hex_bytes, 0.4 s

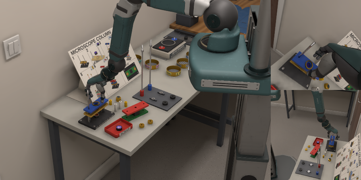R -180 1104 1710, 0 100 0, -81 0 58, 53, tips 15 12 124, 24 80 126, 6 81 126. Base. Camera 1220, 0 53 85, 100 0 0

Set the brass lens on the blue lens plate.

44783A70C8028079A073C7FF814800800800800800800800800800800
